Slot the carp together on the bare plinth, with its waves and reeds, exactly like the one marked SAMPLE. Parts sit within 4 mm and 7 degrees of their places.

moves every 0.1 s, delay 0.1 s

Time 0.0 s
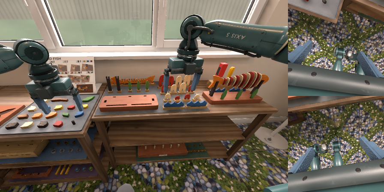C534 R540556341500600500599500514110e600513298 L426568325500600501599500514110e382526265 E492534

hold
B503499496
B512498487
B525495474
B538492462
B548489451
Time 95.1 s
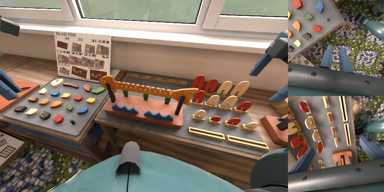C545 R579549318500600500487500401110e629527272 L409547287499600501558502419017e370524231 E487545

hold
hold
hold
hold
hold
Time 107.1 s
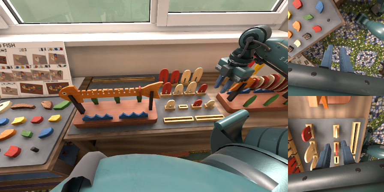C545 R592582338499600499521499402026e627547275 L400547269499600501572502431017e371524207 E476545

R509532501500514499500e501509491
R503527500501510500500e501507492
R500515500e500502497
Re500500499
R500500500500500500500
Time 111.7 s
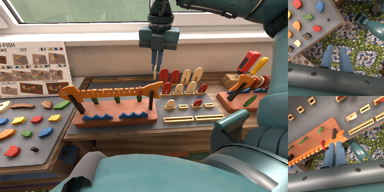C545 R510551333500600500598500481005e583507320 L400547269499600501572502431017e371524207 E476545

R461511498500486500500
R461513498500486501500
R471514498500488501500
R483515499500490501500
R494510500500494501500
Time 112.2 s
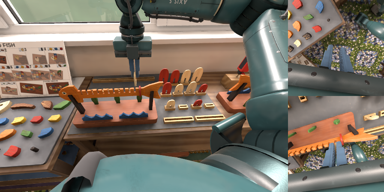C545 R494557332500600499600500504005e568508325 L400547269499600501572502431017e371524207 E476545

hold
hold
hold
R500505500501500499500
R500511499
R500517499e501503501
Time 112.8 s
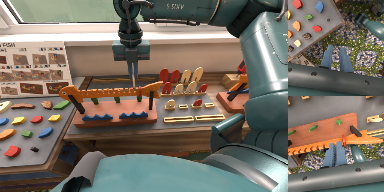C545 R494560332500600500600500506005e568509326 L400547269499600501572502431017e371524207 E476545

R501519500500500501500
R501519500
R500517500
R500515500
R500512500
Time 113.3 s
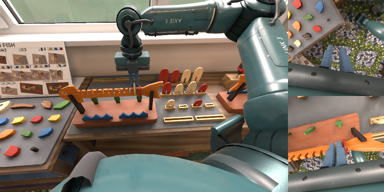C545 R494569332500600500600500506005e568512327 L400547269499600501572502431017e371524207 E476545

R500507500
hold
hold
R500500500500500500510
R500500500500500500507
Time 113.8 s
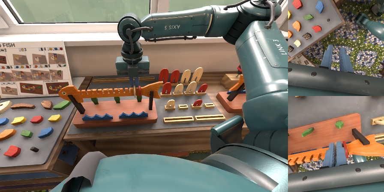C545 R494571332500600500600500506006e568513327 L400547269499600501572502431017e371524207 E476545

hold
hold
R500499500
R500489500
R501479500500501500514
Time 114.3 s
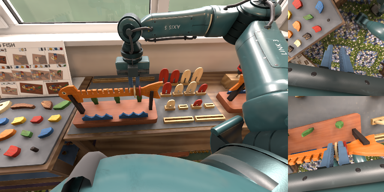C545 R494571332500600500600500506012e568512327 L400547269499600501572502431017e371524207 E476545

R506473500500506500500
R513474501500512500500
R525479502500516500500e522490490
R534485503500517499500
R534490502500516499500
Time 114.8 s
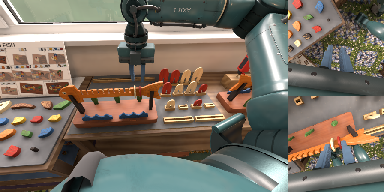C545 R501559333500600501599500489026e577508323 L400547269499600501572502431017e371524207 E476545

R530494502499516500500
R529498502499515500500
R533499502500515500500
R536500502500516499500
R537500502500517499500
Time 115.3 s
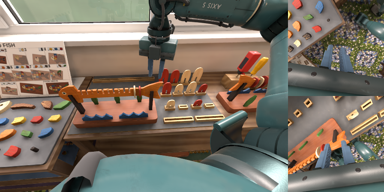C545 R518557333500600500592501461026e592512317 L400547269499600501572501431017e371524207 E476545

R533501502500516500500e526507484
R529503502500515500500e523508485
R528510502500515500500
R530517503500515499500
R533522502500516499500
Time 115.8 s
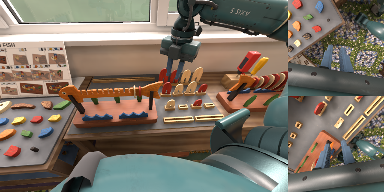C545 R535560334500600500577500437026e605518309 L400547269499600501572501431017e371524207 E476545

R534523502500518500500
R533524502500519500500
R533524502499519500500
R533524502500518500500
R534524502500518500500
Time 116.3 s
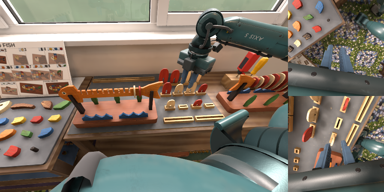C545 R552572335500600499553500415026e617531298 L400547269499600501572502431017e371524207 E476545

R533524502500518499500
R533524502500519499500
R533524502500519500500
R533523502500518500500
R528522502500516500500
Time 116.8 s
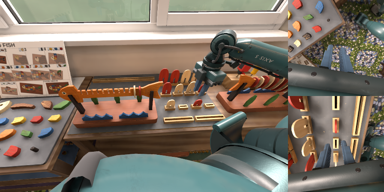C545 R569585336500600499522499402026e624541285 L400547269499600501572502431017e371524207 E476545

R522519501500514500500
R513512501500509499500
hold
hold
hold
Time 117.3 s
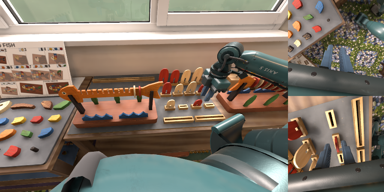C545 R577591336500600499505499400026e626543281 L400547269499600501572502431017e371524207 E476545

R499510500500499501500
R499520500500499501495e499505499
R499523500
R499519500501500500495
R500512500500500500495
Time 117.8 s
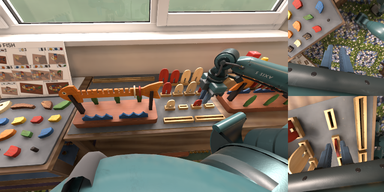C545 R576599336499600499506499400019e626544280 L400547269499600501572502431017e371524207 E476545

hold
R500500500
R500500499501500500495
R500500500
R500500500500500500497
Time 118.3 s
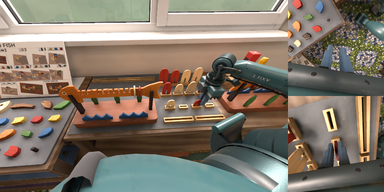C545 R577601336499600500506500400011e626544280 L400547269499600501572502431017e371524207 E476545

hold
R500500500500500500497
hold
hold
R500500500500500500505
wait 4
R500489500
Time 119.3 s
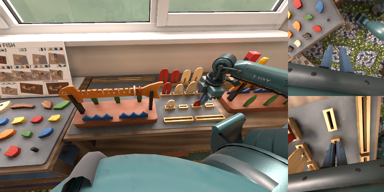C545 R577601336499600500506500400005e626544280 L400547269499600501572502431017e371524207 E476545

R498477500500498500500
R490468499500492500500
R481466499500486500500
R473467498500482500500
R468468498499481500500
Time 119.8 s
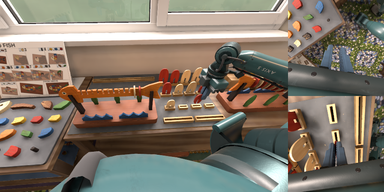C545 R571587336499600500520500402005e624541285 L400547269499600501572502431017e371524207 E476545

R466469498499481500500
R465468498500481500500
R466468498500482500500
R466468498500482500500
R467469498500481500500e479472523
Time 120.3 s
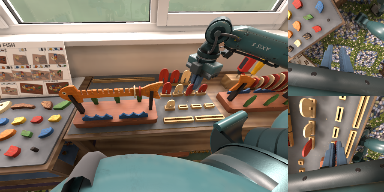C545 R554571335500600500551500414005e616529300 L400547269499600501572502431017e371524207 E476545

R466468498500481500500
R466468498500481500500
R466469498500482501500
R467471498500483501500
R469474497500484500500
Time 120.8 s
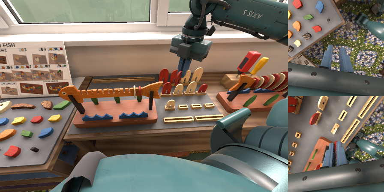C545 R536554334500600500577500436005e603515310 L400547269499600501572502431017e371524207 E476545

R470483497500485500500
R470493498500486500500e476484511
R466499498500485500500e473485512
R462500498500484500500e469487513
R464502498500485501500
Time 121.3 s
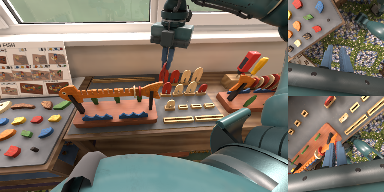C545 R519548333500600500592499460005e588507317 L400547269499600501572502431017e371524207 E476545

R468503498500486501500
R465505498500485501500
R458507498500484500500
R455509497500483500500e458495511
R457510497500483500500
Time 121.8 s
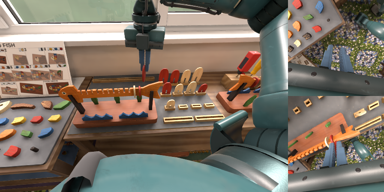C545 R500550332500600499599499487005e570504323 L400547269499600501572502431017e371524207 E476545

R469514498500485501500
R483517499500489501500
R495512500501494501500
hold
R500500500500500500500
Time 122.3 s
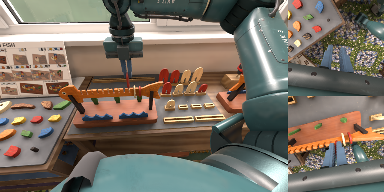C545 R488556332500600500600500507005e563506326 L400547269499600501572502431017e371524207 E476545

hold
hold
R501506500
R501512500
R501518500
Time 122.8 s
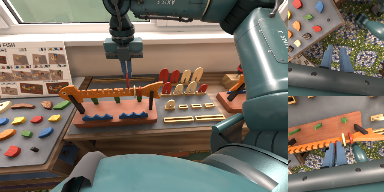C545 R488558332500600500600500507005e563507326 L400547269499600501572502431017e371524207 E476545

R500520500
R500521500
R500519500
R500516500
R500513500e500502501
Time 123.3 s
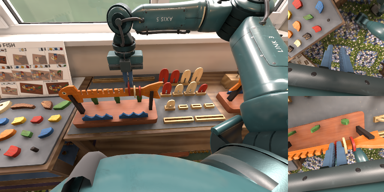C545 R489568332500600500600500506005e563512328 L400547269499600501572502431017e371524207 E476545

R500508500
hold
hold
R500501500499500500510
R500501500499500500507
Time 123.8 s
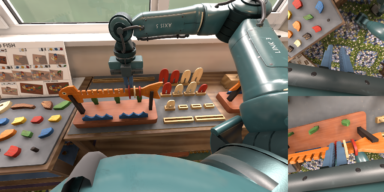C545 R489571332500600500600500506005e563512328 L400547269499600501572502431017e371524207 E476545

hold
hold
hold
hold
R500493500
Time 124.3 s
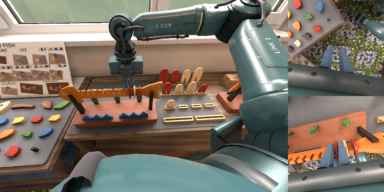C545 R489571332500600499600500506012e563512328 L400547269499600501572502431017e371524207 E476545

R500482500
R502475500501504500514
R506476500500511500500
R515480501500516500500
R524487502500519500500
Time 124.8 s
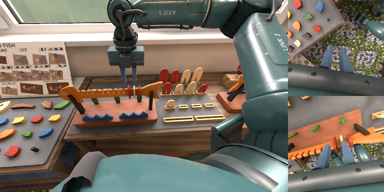C545 R491561332500600499600500493026e566508326 L400547269499600501572502431017e371524207 E476545

R531491502500519499500
R534494502500518499500e531498490
R532495502500518500500e530499489
R528496502500518500500e526501490
R526497502500517500500e523502491
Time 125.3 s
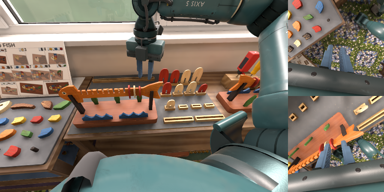C545 R507557333500600500592500460026e581507321 L400547269499600501572502431017e371524207 E476545

R527499502500517499500
R530500502500517499500
R532500502500518500500
R531502502500519500500
R528506501500519500500
